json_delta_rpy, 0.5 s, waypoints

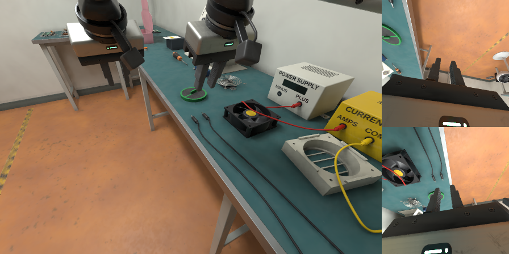R 466 11 167, 31 21 -93, -55 83 0, 24. L 470 212 168, 41 28 -87, -56 83 0, 24. Base. Head 6 39. Camera 125 9 318, 77 8 -63, 10 -99 0

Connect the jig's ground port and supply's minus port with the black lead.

{"right": {"position": {"x": 82.1, "y": -8.9, "z": -73.1}, "rotation": {"roll": 0.0, "pitch": -0.1, "yaw": -2.4}}, "left": {"position": {"x": 37.7, "y": -8.9, "z": -49.3}, "rotation": {"roll": 0.2, "pitch": -0.3, "yaw": -3.3}}, "base": {"forward": 0.3, "left": 0.0, "turn_left": 0.0}}
